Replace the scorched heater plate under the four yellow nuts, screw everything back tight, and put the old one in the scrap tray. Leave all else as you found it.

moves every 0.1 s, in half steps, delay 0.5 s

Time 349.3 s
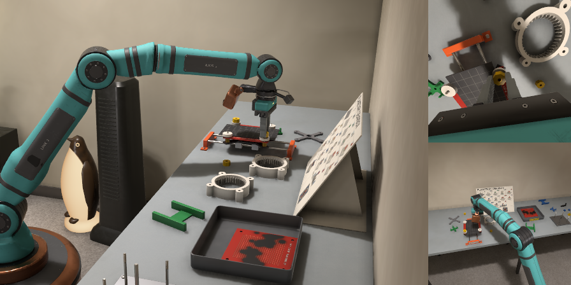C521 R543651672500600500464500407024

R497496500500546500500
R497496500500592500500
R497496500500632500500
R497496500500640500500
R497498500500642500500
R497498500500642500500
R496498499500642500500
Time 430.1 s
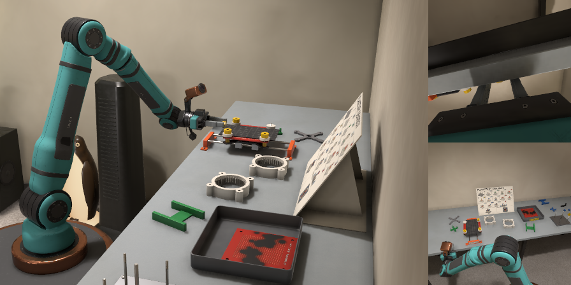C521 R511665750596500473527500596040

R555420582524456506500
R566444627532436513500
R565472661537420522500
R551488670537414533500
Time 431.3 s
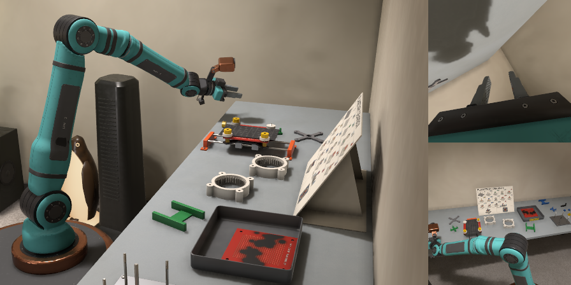C521 R527645790586527544467465588040

R488508508507494525500
R489508506506496527500
R487508502504496531500
R480514493501494544500
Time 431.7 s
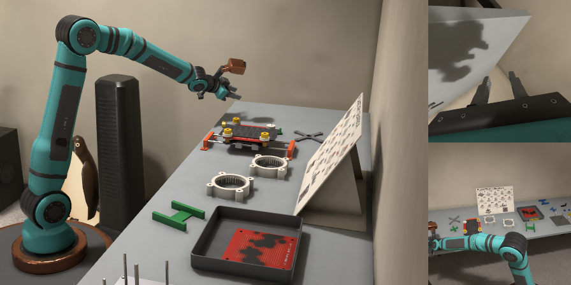C521 R525648794574541554466453582040

R471518485496494555500
R464522465488494564500
R457528431470496572500
R456526388453502573500
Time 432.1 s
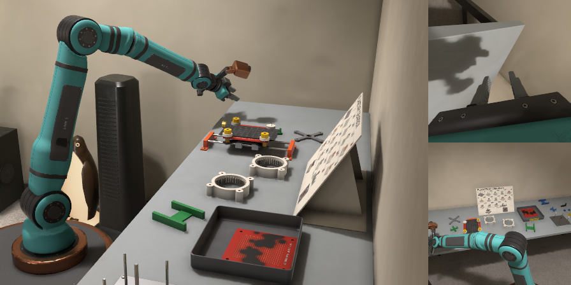C521 R524650796565549558471445578040

R459516345436512571500
R468502323430522563500
R477488320428528553500
R485490341437528540500
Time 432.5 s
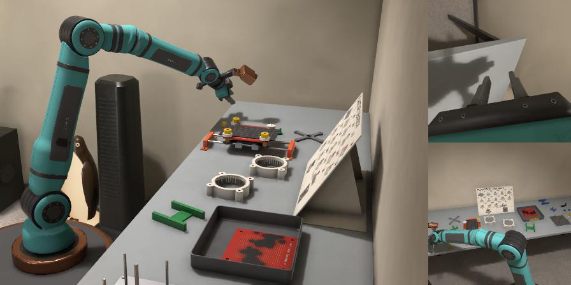C521 R519654793544569558487441580040

R490512386453522525500
R497534432472514513500
R497546470
R499538489494500503500
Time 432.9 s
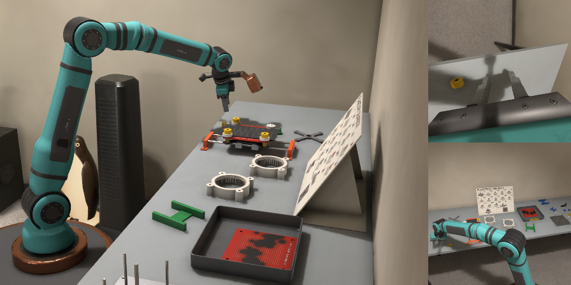C521 R513657769513595527513471595040

R497522497
R499508499
hold
hold
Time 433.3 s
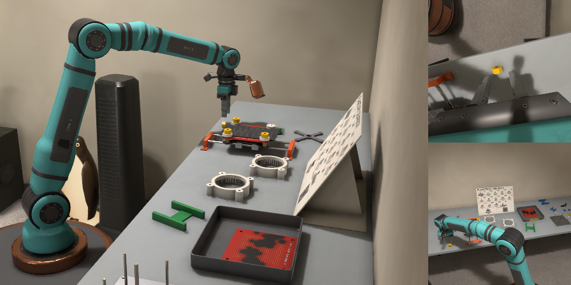C521 R511660750501600501527499596040

hold
R500504500
R500510500
R499520499
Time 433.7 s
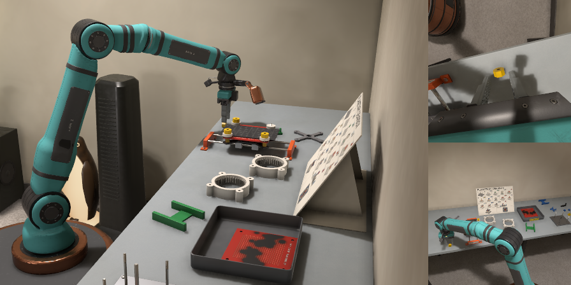C521 R511664749499600500527501596040

R499524499
R499522499
R500516497
hold
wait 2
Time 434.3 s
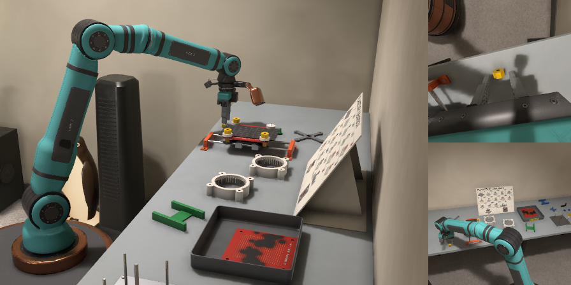C521 R511666750499600500527501596040

R499496499501500499480
hold
hold
R499498499
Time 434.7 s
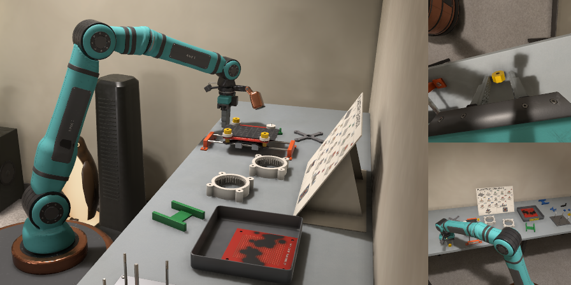C521 R511669750499600500527501596040

hold
R499498499500500500494
hold
hold
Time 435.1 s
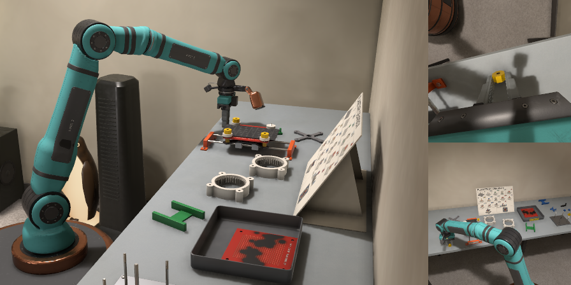C521 R511669750500600500527500596024

R499492499499500499500
R499488499500500494500
R500484497495500479500
R500482497490500464500
R500484497484500446500
R500488497481502434500
R500490497479500427500
R500492497479500425500
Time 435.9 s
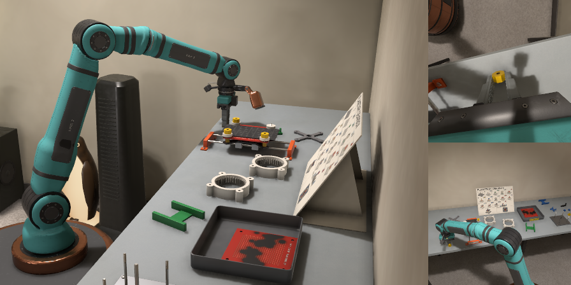C521 R511669750501600499527500596024

R500492497479498425500
R499492499479500425500
R499494499479500425500
R499492499479500425500
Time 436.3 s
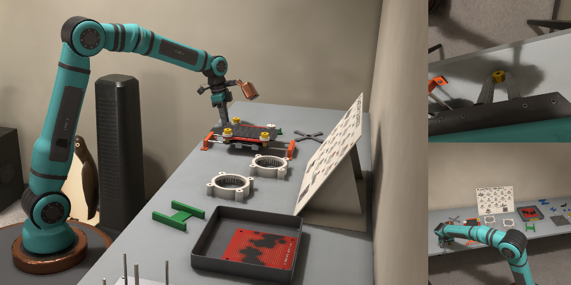C521 R512667749527596492527501596024

R500492500479498425500
R497492500479498425500
R497494500479500427500
R497496500481500432500
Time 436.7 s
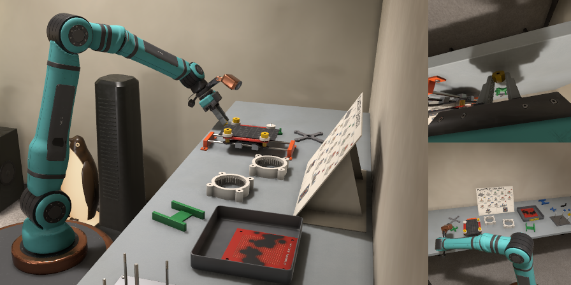C521 R512666749565574481528501596024

R499502499486500447500
R499512499490500464500
R499516499
R500514497
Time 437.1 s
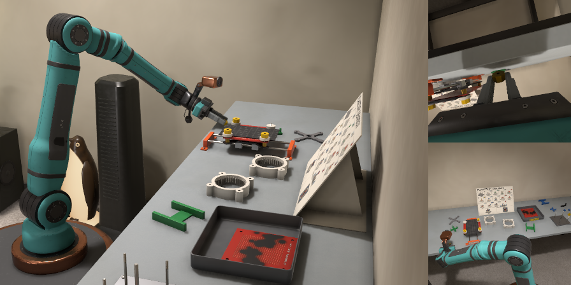C521 R512665749589537475527500596024

R498508496
R498502496500500500515
hold
hold
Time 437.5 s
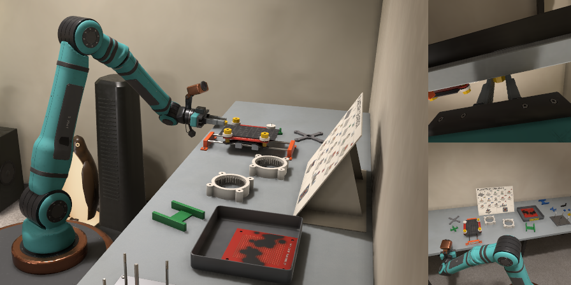C521 R511666750596503473527500596024

hold
hold
hold
R500488497
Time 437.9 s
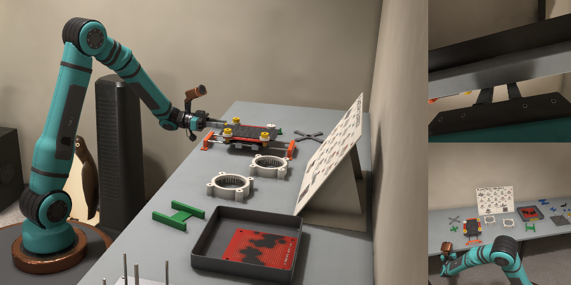C521 R511668750596500473527500596036

R500480497
R501468499498496511500
R503466500496490526500
R506470500493482550500
R504476501492474566500
R503482503492472566500
R500486503494474557500
